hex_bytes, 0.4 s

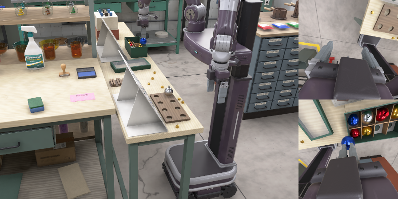R -26 680 2117, 0 100 0, -27 0 96, 11. L 295 614 1146, 0 100 0, -26 0 96, 94. Base. Camera 841, 1 49 87, 100 -2 0

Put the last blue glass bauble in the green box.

7EECAF812800800800E5E800800800800800800000800800800
